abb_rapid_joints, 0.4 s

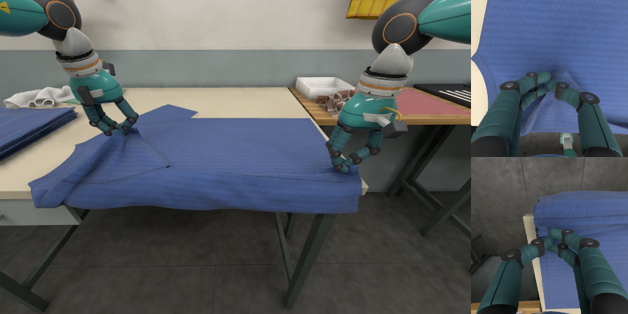R joints 72 52 -75 82 82 -75 -45, 512 -230 816, 0 1 -100, -1 100 1, 0, tips 0 -3 142, 12 7 145, -12 1 143. L joints 69 49 -62 69 -109 70 -56, 611 273 842, 24 -1 -97, 1 -100 1, 0, tips 0 4 141, 12 -6 144, -12 -7 144. Torso joints 486. Base. Head 0 35. Camera 196 0 1059, 81 0 -58, 0 -100 0
T_ROB_R: MoveAbsJ [72.2,51.8,-75.0,81.7,82.2,-74.9,-45.3], vmax, fine, tool0;
T_ROB_R: g_MoveTo 0.0;
T_ROB_R: Set_thumb [0.0,-2.7,141.6];
T_ROB_R: Set_index [11.5,6.9,144.7];
T_ROB_R: Set_middle [-11.5,0.6,142.9];
T_ROB_L: MoveAbsJ [68.9,49.1,-62.4,68.8,-109.1,70.4,-55.5], vmax, fine, tool0;
T_ROB_L: g_MoveTo 0.0;
T_ROB_L: Set_thumb [0.0,3.8,141.1];
T_ROB_L: Set_index [11.5,-5.9,144.0];
T_ROB_L: Set_middle [-11.5,-6.6,144.5];
Set_torso [485.7];
Set_base [0.0,0.0,0.0];
Set_head [-0.1,35.5];

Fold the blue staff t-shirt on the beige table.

T_ROB_R: MoveAbsJ [73.3,50.2,-76.8,77.8,83.2,-73.4,-47.3], vmax, fine, tool0;
T_ROB_R: Set_thumb [0.0,16.2,129.4];
T_ROB_R: Set_index [11.5,-11.7,135.6];
T_ROB_R: Set_middle [-11.5,-12.0,135.7];
T_ROB_L: MoveAbsJ [68.7,44.6,-62.8,60.4,-111.5,64.1,-58.6], vmax, fine, tool0;
T_ROB_L: Set_thumb [0.0,-14.1,130.0];
T_ROB_L: Set_index [11.5,9.7,136.1];
T_ROB_L: Set_middle [-11.5,11.0,135.3];
Set_base [-0.1,0.0,0.0];
